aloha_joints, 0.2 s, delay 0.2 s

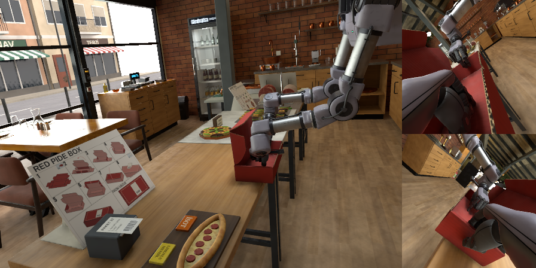R joints 8 2 78 53 -83 -94, 431 -126 844, 8 24 -97, 4 97 25, 13, tips 15 41 125, 22 69 124, 5 69 124, -12 43 56, -28 40 51. L joints 10 -4 69 52 -73 -92, 437 66 814, 7 -30 -95, -19 93 -31, 0, tips 22 -44 80, 21 -49 125, 5 -44 75, -11 -40 66, -27 -37 59. Torso joints 616. Base. Camera 254 1302 1339, 34 -90 -27, -94 -32 -11
[0.170, -0.070, 1.212, 0.912, -1.273, -1.597, 0.00, 0.022, -0.044, 0.080, 0.021, -0.049, 0.125, 0.005, -0.044, 0.075, -0.011, -0.040, 0.066, -0.027, -0.037, 0.059, 0.147, 0.031, 1.370, 0.929, -1.454, -1.634, 0.13, 0.015, 0.041, 0.125, 0.022, 0.069, 0.124, 0.005, 0.069, 0.124, -0.012, 0.043, 0.056, -0.028, 0.040, 0.051, 0.616, 0.000, 0.000, 0.000]

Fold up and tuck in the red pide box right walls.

[0.163, -0.076, 1.181, 0.900, -1.250, -1.620, 0.00, 0.021, -0.044, 0.080, 0.022, -0.059, 0.127, 0.005, -0.044, 0.074, -0.011, -0.040, 0.066, -0.027, -0.037, 0.059, 0.136, -0.060, 1.404, 0.665, -1.457, -1.590, 0.00, 0.020, 0.079, 0.103, 0.021, 0.055, 0.120, 0.005, 0.054, 0.119, -0.012, 0.043, 0.056, -0.028, 0.041, 0.051, 0.614, 0.000, 0.000, 0.000]
